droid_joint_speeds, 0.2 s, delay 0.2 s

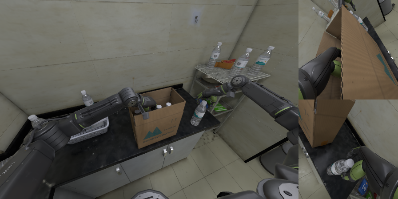R joints 56 73 -52 74 105 -66 -46, 500 -477 986, -2 0 -100, 78 62 -2, 52, tips 15 13 124, 24 80 125, 6 81 125, -10 40 66, -21 40 59. L joints 71 13 -74 92 56 -62 8, 502 -103 996, 20 1 -98, -40 91 -7, 20, tips 15 -29 124, 24 -63 125, 6 -65 125, -10 -43 56, -22 -42 51. Torso joints 466. Base. Head -12 41. Camera 106 -21 1443, 74 -16 -65, -21 -98 0

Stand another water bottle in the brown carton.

[0.01, 0.00, 0.00, 0.03, -0.01, 0.00, 0.03, 0.46, 0.000, 0.000, 0.000, 0.000, 0.000, 0.000, 0.000, 0.000, 0.000, 0.000, 0.000, 0.000, 0.000, 0.000, 0.000, 0.00, 0.00, 0.00, 0.00, 0.00, 0.00, 0.00, 0.94, 0.000, 0.000, 0.000, 0.000, 0.000, 0.000, 0.000, 0.000, 0.000, 0.000, 0.000, 0.000, 0.000, 0.000, 0.000, 0.000, 0.000, 0.000, 0.00, 0.00, 0.00]
